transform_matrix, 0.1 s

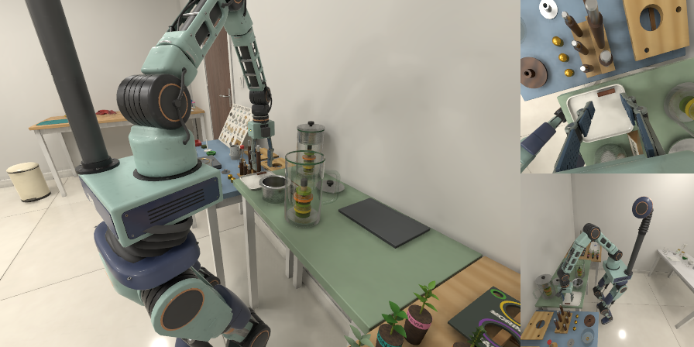R 494 148 841, 1 0 -100, 94 -35 1, 60. Base. Camera -177 -501 1205, 65 64 -40, 69 -72 -3
matrix: 0.352 0.936 0.009 0.494 0.936 -0.352 0.005 0.148 0.008 0.007 -1.000 0.841; gripper: 0.060
base: 0.000 0.000 0.000

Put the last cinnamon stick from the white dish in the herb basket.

matrix: 0.344 0.939 0.009 0.495 0.939 -0.345 0.005 0.149 0.008 0.007 -1.000 0.819; gripper: 0.048
